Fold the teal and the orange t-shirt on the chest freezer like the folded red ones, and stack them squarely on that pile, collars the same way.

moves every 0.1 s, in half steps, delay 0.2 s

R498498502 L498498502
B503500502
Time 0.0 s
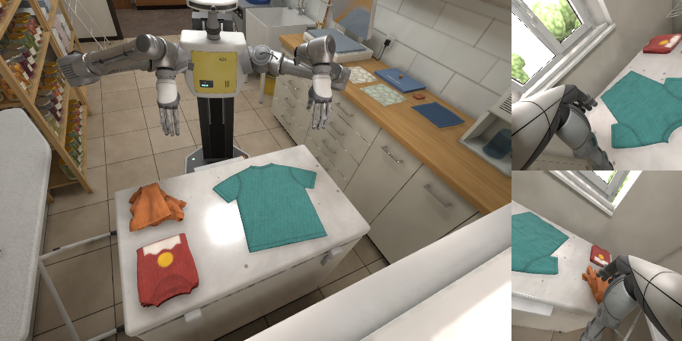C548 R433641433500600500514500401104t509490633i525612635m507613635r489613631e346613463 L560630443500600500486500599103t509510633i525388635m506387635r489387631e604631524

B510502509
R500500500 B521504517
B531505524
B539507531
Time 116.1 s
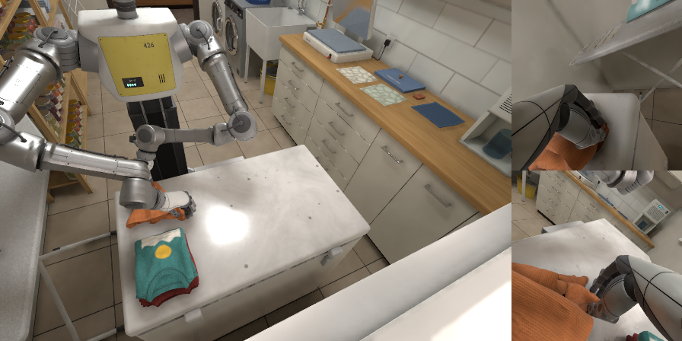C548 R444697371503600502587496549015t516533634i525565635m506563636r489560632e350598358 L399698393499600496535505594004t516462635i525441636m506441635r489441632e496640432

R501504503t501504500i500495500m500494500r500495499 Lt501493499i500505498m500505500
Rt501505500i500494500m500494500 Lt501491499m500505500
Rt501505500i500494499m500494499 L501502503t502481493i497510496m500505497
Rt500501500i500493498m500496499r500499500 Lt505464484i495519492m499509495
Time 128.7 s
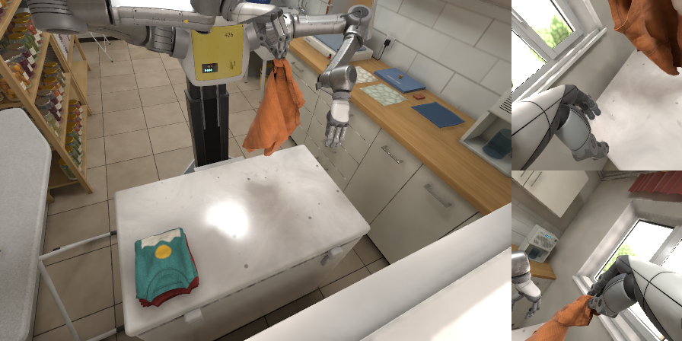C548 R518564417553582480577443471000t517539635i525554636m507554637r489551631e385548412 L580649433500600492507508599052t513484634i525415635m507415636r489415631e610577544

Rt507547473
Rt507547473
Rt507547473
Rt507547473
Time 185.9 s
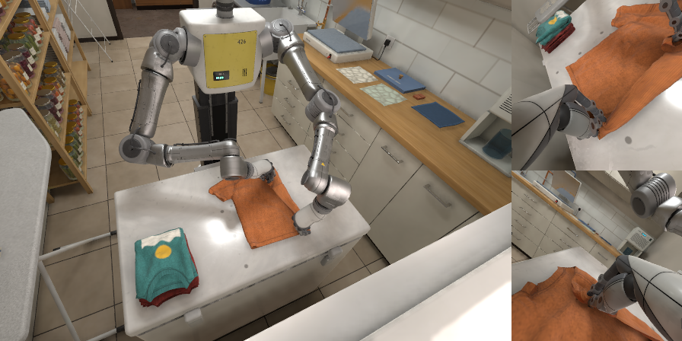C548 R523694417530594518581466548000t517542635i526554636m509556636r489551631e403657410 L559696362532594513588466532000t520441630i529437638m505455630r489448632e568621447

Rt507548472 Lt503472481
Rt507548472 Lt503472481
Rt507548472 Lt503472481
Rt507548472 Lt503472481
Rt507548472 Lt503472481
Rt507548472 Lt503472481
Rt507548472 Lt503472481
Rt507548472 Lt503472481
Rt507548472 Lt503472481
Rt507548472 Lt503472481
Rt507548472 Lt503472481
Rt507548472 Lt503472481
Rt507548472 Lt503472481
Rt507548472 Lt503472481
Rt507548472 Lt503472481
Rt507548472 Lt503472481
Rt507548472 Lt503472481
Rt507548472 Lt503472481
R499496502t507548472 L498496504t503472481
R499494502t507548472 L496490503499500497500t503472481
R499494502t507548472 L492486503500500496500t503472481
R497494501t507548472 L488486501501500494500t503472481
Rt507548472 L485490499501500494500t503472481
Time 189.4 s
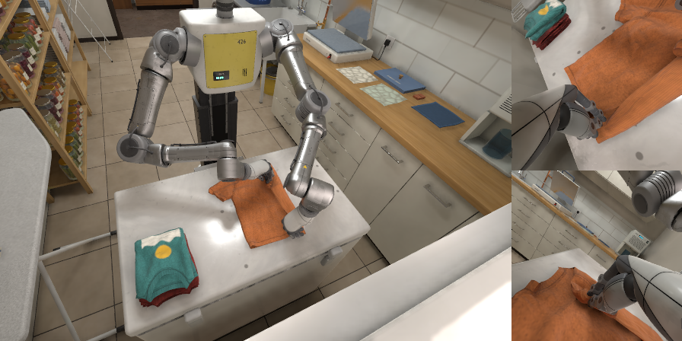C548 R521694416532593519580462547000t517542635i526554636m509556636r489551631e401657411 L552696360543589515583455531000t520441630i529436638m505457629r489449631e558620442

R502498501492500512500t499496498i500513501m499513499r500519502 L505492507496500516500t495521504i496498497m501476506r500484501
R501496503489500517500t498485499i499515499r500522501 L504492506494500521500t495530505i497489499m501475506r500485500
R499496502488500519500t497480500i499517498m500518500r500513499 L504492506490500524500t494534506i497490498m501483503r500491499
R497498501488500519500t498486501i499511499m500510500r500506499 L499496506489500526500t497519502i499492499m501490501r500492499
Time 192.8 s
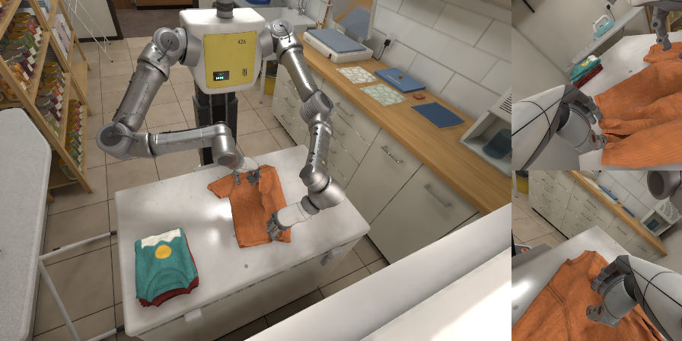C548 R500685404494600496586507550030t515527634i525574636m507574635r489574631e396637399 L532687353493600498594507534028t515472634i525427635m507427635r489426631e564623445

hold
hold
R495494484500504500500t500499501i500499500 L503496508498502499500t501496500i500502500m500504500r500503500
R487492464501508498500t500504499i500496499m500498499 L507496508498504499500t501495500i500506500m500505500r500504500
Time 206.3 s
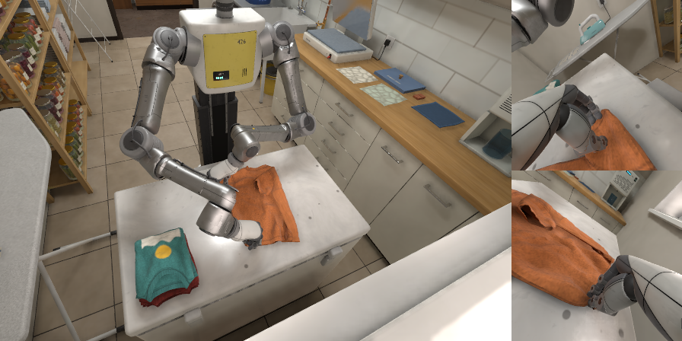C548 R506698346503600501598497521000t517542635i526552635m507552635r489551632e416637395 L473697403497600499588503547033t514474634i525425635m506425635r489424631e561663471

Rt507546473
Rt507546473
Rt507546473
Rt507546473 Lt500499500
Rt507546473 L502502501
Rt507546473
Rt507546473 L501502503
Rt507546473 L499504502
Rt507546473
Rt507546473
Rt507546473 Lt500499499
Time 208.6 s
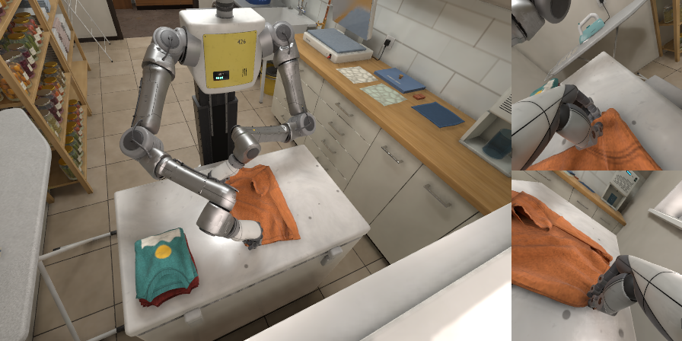C548 R506698346503600501598497521000t517542635i526552635m507552635r489551632e416637395 L474699403497600498588503547000t519450627i524435633m506437631r489431631e561664473

Rt507546473 L508504506t502476487i498524491m500508498r500505500
Rt507546473 L509504505t502475486i496524490m499509497r500505500
Rt507546473 L509504505t502475486m499510497
Rt507546473 L507506504t502475486i500526489r500502500
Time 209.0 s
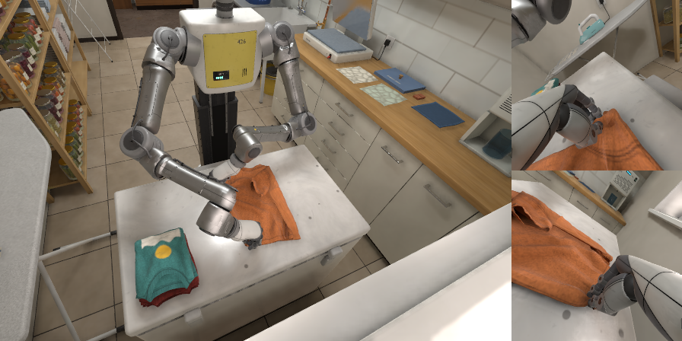C548 R506698346503600500598497521000t517542635i526552635m507552635r489551632e416637395 L475698404496600498588504547000t519449628i524435635m507439633r489438631e563664473

Rt507546473 Lt502476486
Rt507546473 L503504504t502475486i503527489m501508497r500501500
Rt507546473 Lt502475485r500501500
Rt507546473 Lt502476486i500529488m500510496r500502500
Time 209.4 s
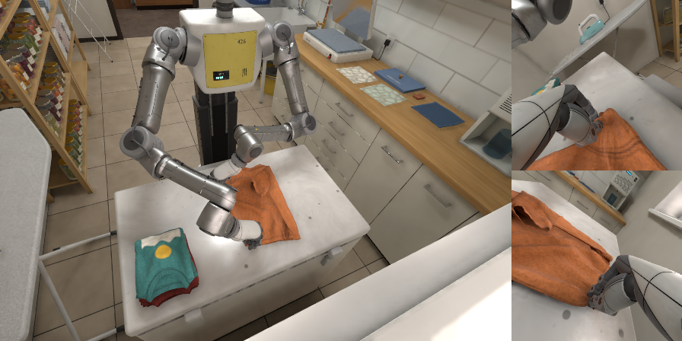C548 R506698346503600500598497521000t517542635i526552635m507552635r489551632e416637395 L476698404496600498588504547000t520447628i519434635m505441633r489440631e563664474

Rt507546473 L503504504t502475485m499512494r500502500
Rt507546473 Lt502475485i493526488r500502500
Rt507546473 Lt502475485
Rt507546473 Lt502475485i496528487r500501500
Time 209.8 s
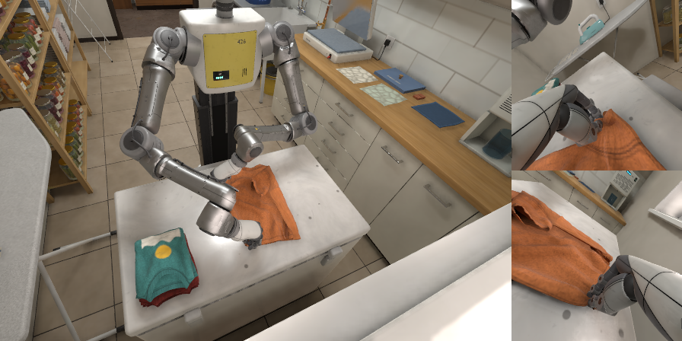C548 R506698346503600500598497521000t517542635i526552635m507552635r489551632e416637395 L476698404497600498588504547000t520446628i525435636m505440634r489442631e564664474

Rt507546473 Lt502475485
Rt507546473 Lt502475485
R501502503t507546473 L501502503t502475485
R501498503499500502500t507546473 L504494502500500500500t502475485
R503494504498498504500t507546473 L508484502499502502500t502475485
R503492504500498504500t507546473 L510476503t502475485r500501500
R504488505500498504500t507546473 L512472504498504504500t502475485i495529487m501511495
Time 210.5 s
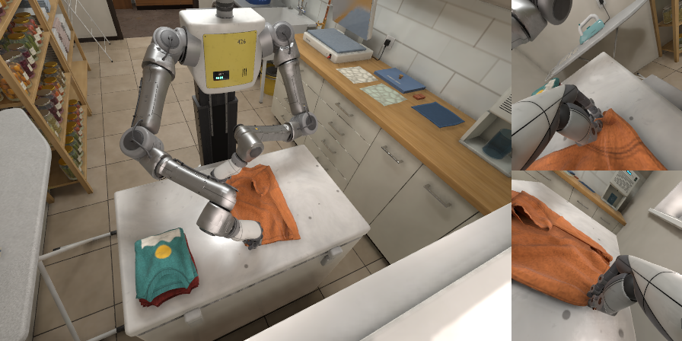C548 R506698346503600500598497521000t517542635i526552635m507552635r489551632e416637395 L477698404496600498588504547000t520446628i526435636m505441634r489443631e564664474

R506486505497498505500t507546473 L513470505497506505500t502475485
R508484506496498507500t507546473 L517468506497506505500t503474484m500512494
R511482505498498508500t507546473 L523468507497506505500t503474484r500501500
R512484506498498508500t507546473 L524470510497508505500t503474484i495530486
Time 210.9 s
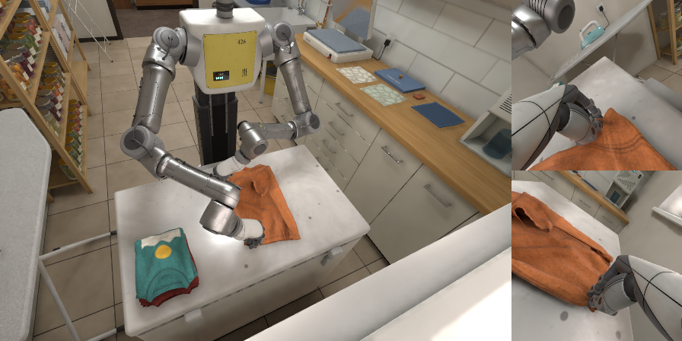C548 R507696346499600500597501523000t517542635i526552635m507552635r489551632e417635394 L479692404494600497590507544000t520446628i525435636m506441635r489444631e568662474

R514486507497498510500t507546473 L529470510497508505500t503474484
R516486508496498512500t507546473 L532474512498508508500t503474484
R516488508496500512500t507546473 L537478512498510508500t503474484
R518492509497498510500t507546473 L538482513498512508500t503474484
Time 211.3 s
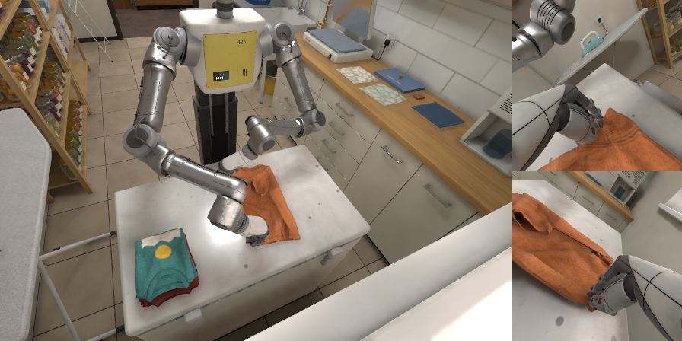C548 R509693347493600498597507524000t517542635i526552635m507552635r489551632e421632393 L484685406490599495592512539000t520446628i526435636m505441634r489445632e574659475

R518494509496498512500t507546473 L540484514497512510500t503474484
R519494507496498512500t507546473 L542490515497512510500t503474484
R519496507496498512500t507546473 L543496513498512508500t503474484
R516500508496498512500t507545473m498486492 L541502512498510508500t503474484
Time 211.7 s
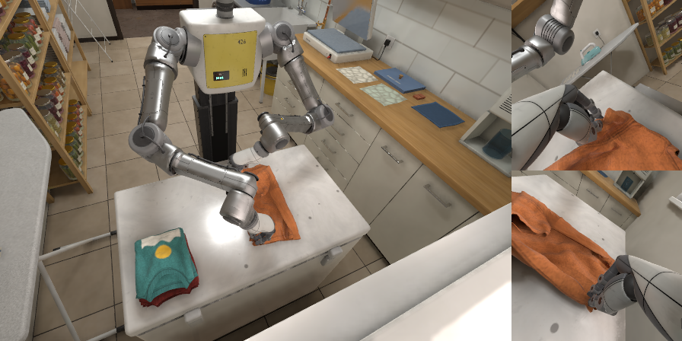C548 R512691348484599495595517525000t517543635i526553635m507553635r489551632e426630392 L492681408482598494593518530000t520446628i526435636m505441634r489445631e582656479

R518502509497498510500t507545473 L539510511498510508500t503474484
R516504508497498510500t507545473 L537516512499510506500t503474484
R514506507497498510500t507545473 L532520512499508506500t503474484
R514506507497498510500t507545473 L529522510499508506500t503474484
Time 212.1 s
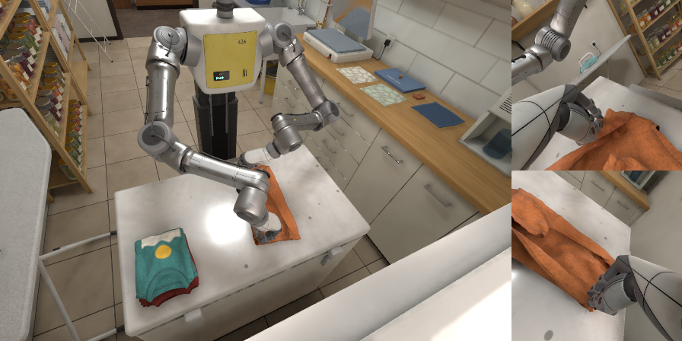C548 R516692349476597493593525526000t517543635i526553635m506552635r489551632e433628392 L501682410476597494594525522000t520446628i526435636m505441634r489445631e589654485

R511506505497498510500t507545473 L525522508500506504500t503474484
R508506506496498507500t507545473 L519522507500506504500t503474484
R506508505497498505500t507545473 L515524506500506504500t503474484
R506508505497498505500t507545473 L512524506500504504500t503474484
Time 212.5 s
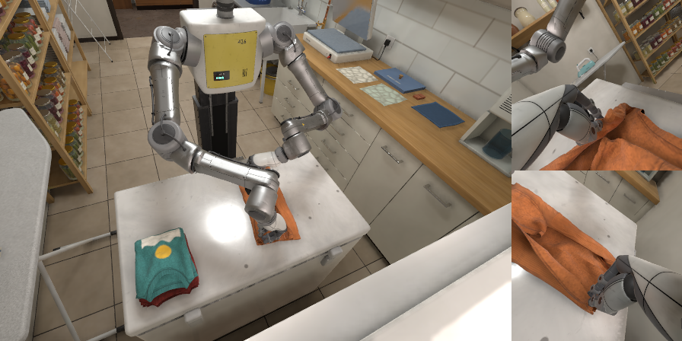C548 R519693350469595491591532527000t517543634i526553635m505552635r489551632e440627392 L507687412471596495594530517000t520446628i526435636m505441634r489445631e592654490

R504508505497500505500t507545473 L511522505500504504500t503474484
R503506504498500504500t507545473 L507516504t503474484
R501502503t507545473 L501508503t503474484
Rt507545473 Lt503474484
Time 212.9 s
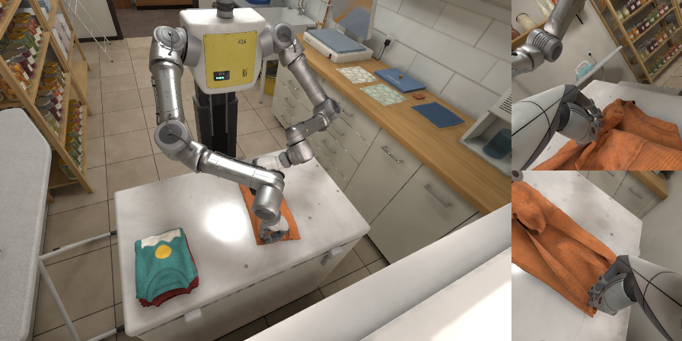C548 R520695351465593489589537527000t517543634i526553635m505552635r489551632e444627393 L510692413467594496593533513000t520446628i526435637m505441634r489445631e592656492

R496498503500500500500t506545473 Lt503474484
Rt506545473 L499498502t503474484
R499498502t506545473 Lt503474484
Rt506545473 Lt503474484
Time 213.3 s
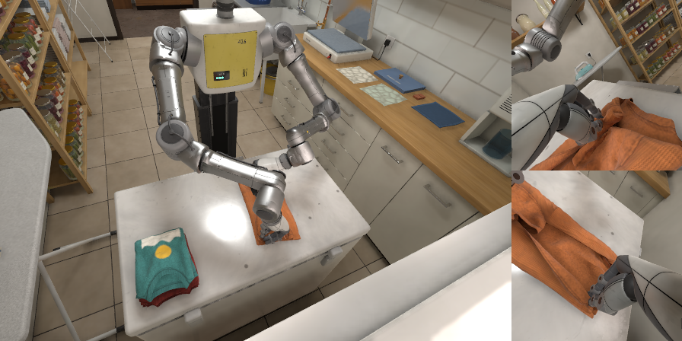C548 R521696351464593489589538527000t517543634i526553635m505552635r489551632e444627393 L511693413467594496593533513000t520446628i526435637m505441634r489445631e592656493

Rt506545473 Lt503474484
Rt506545473 Lt503474484
Rt506545473 Lt503474484
Rt506545473 Lt503474484
Rt506545473 Lt503474484
Rt506545473 Lt503474484
R496496503502500496500t505539478i493479489m500491494r500503500 L497496501499502497500t502479488i495526488m501509495r500498500
R493490501504500488500t501517491i498498498m501504498r500509500 L496490500499502493500t498498499i497512495m501499499r500490500
R489490499506498480500t498492499i499513500m501514500r500523502 L494488499500502487500t496520505i497496499m501489501r500484500
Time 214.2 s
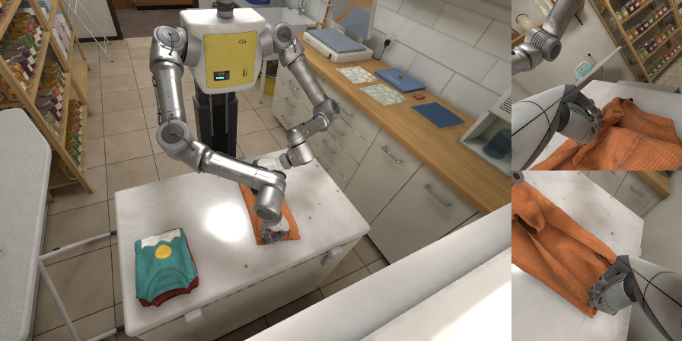C548 R521696351464593489589538527000t517543634i526553635m505552635r489551632e445627394 L511693413467594496593533513000t520446628i526435637m505441634r489445631e592656492

R488492501508498475500t497484501i500518501m500519501r500516500 L494492499503500481500t495527506i497490500m500486501r500488500
R491494500509500473500t497480501i499519499m500519501r500509499 L497494501503500477500t495530505i498490499m500486500r500490500
R491496500508502475500t498488501i499510499m500510500r500504499 L499496502503500477500t498514502i500493500m500494500
R495498502508500475500t499497500i499503499m500502500 L504498502503500477500t499503500i500498500m500499500
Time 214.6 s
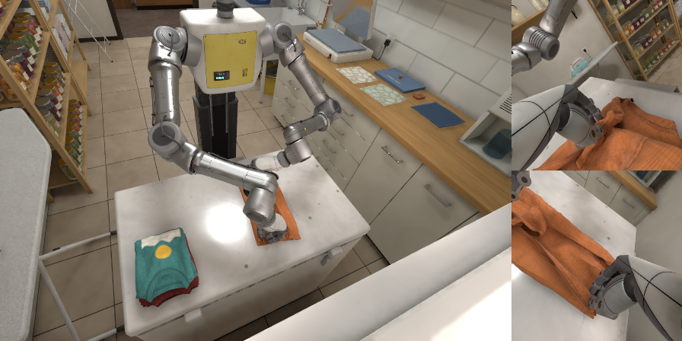C548 R520695350477597492592525529010t517539633i525564636m507565635r489570633e437629393 L510692413476597497596524512012t517460633i525432635m506432635r489431631e593654489

R497498501507500477500i500499500r500503500 L504498502502500479500
R501500503507500479500 L507500504502500479500i500501500
R504498505507500479500 L512500504503500481500t500499500
R506498505507500479500 L516500504502500483500
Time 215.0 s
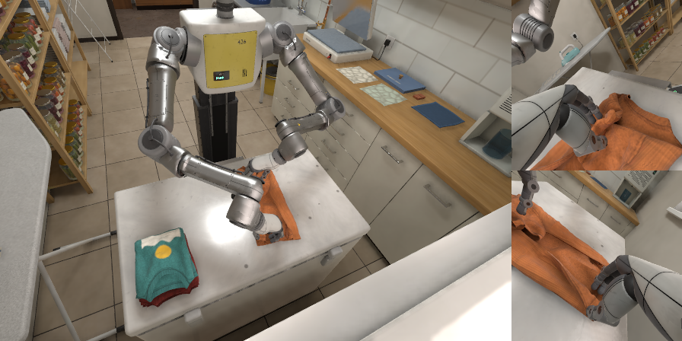C548 R520694350495600499595505530030t515527634i525574635m506574635r489573632e430633394 L512692413493600499599507512031t515473634i525426636m506426635r489426631e593649483

R510498507506500480500e500510504 L520498506503500481500
R514496507505500482500 L521496507502500483500
R517494506506500485500 L524496506502500487500
R518496509503500490500 L524500506501500494500
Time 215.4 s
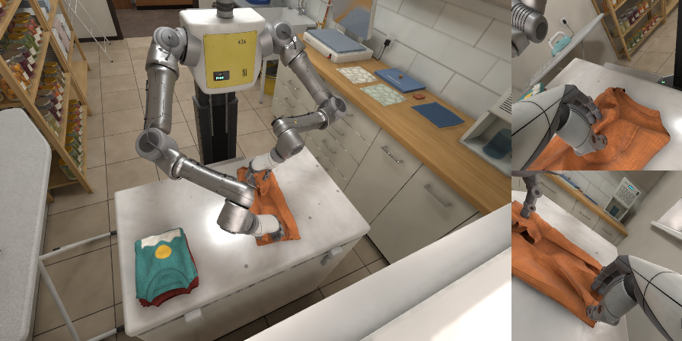C548 R521695351509600503595491530029t515528634i525574635m506573635r489574631e427637395 L515692414505600501599495512030t515473634i525426635m506426635r489426631e593646480

R521498511501500494500 L527500505
R521498511 L529498506
R522496509501500498500 L529498506
R524496510 L528498507
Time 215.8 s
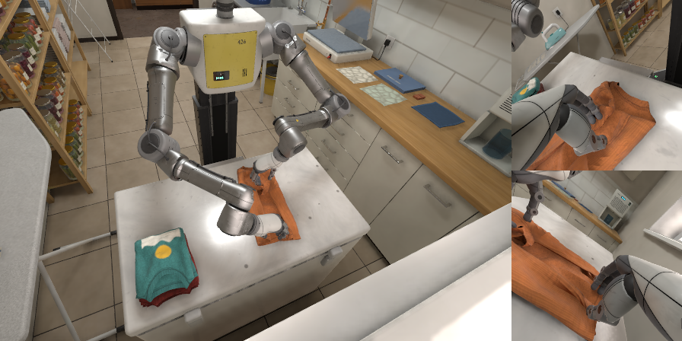C548 R527694352519598506593480529029t515528634i525574635m506573635r489574631e429639396 L522692414513599502598487512030t515473634i525426635m506426635r489426631e595643481

R524496510 L526496507
R520492508 L524492506
R518484509498500504500 L522484505
R515478510497500505500 L518476505
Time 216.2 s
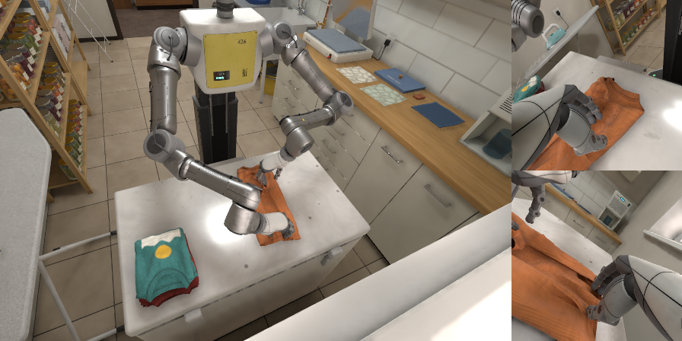C548 R531694354520598506593479529029t515528634i525574635m506573635r489574631e433639397 L527692415513599502598487512030t515473634i525426635m506426635r489426631e599642484

R512472508496500507500 L513472505499500502500
R507472504498500508500 L510472503500500504500
R505470503498500508500 L506472501500500504500
R503480504497502505500 L504480502
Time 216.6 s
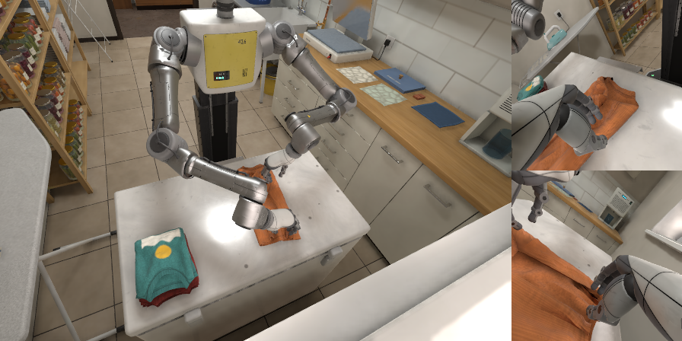C548 R535690355516599505594483530029t515528634i525574635m506573635r489574631e436636396 L532687416512599501598488512030t515473634i525426635m506426635r489426631e602639486

R500490504498500504500 L499490502
R498496504 L497496501
R499496502500500500500
hold
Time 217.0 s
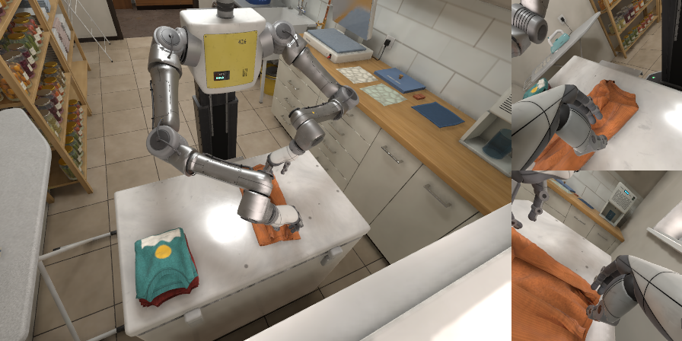C548 R536686356511599504595488529029t515528634i525574635m506573635r489574631e437633395 L533683416510599501599490512030t515473634i525426635m506426635r489426631e603637486

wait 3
R496498503
hold
L496498503
hold
